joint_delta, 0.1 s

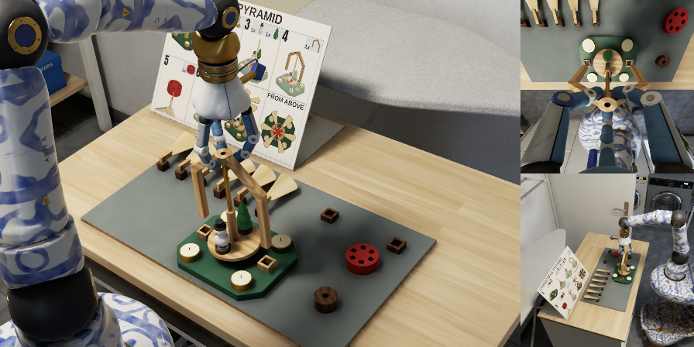R joints -44 13 -57 107 12 69 114, 437 -35 236, -4 2 -100, -66 -75 1, 22, tips 0 -16 146, 15 9 145, -20 12 146. Torso joints 502. Base. Camera -375 -594 959, 67 41 -61, 47 -88 -8

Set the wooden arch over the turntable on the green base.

R502504502507504491497485t500512494i484494491m521488488 B500500500
